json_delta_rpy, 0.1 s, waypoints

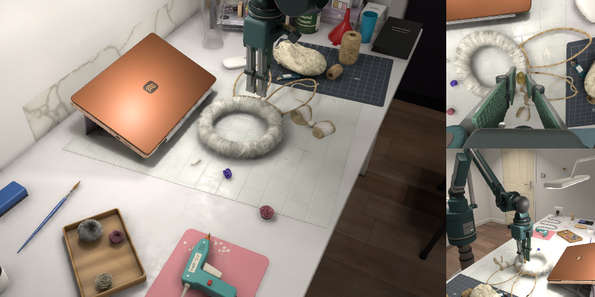R 958 -254 856, 1 2 -100, -9 -100 -2, 25. Camera 553 710 1589, 35 -64 -69, -88 -48 0

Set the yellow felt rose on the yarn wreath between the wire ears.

{"arm": {"position": {"x": -0.2, "y": -0.9, "z": -10.0}, "rotation": {"roll": -0.8, "pitch": 0.3, "yaw": 0.2}}}
